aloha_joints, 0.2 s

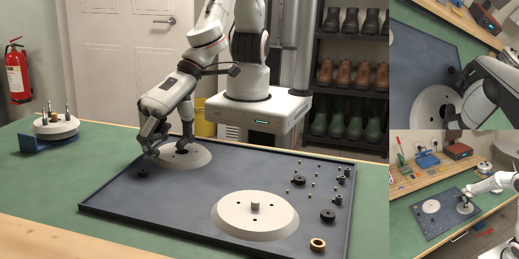R joints -8 10 125 -68 23 78, 617 29 853, 3 -1 -100, 94 -35 4, 30, tips 23 31 157, 23 103 158, 9 62 105, -14 57 94, -30 55 85. Torso joints 440. Base. Camera 1359 528 1263, -81 -46 -36, -50 87 0
[-0.139, 0.176, 2.179, -1.187, 0.396, 1.357, 0.22, 0.023, 0.031, 0.157, 0.023, 0.103, 0.158, 0.009, 0.062, 0.105, -0.014, 0.057, 0.094, -0.030, 0.055, 0.085, 0.440, 0.000, 0.000, 0.000]

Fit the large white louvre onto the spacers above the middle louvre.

[-0.139, 0.187, 2.183, -1.225, 0.388, 1.402, 0.22, 0.023, 0.031, 0.156, 0.023, 0.103, 0.158, 0.009, 0.062, 0.105, -0.014, 0.057, 0.094, -0.031, 0.056, 0.084, 0.440, 0.000, 0.000, 0.000]
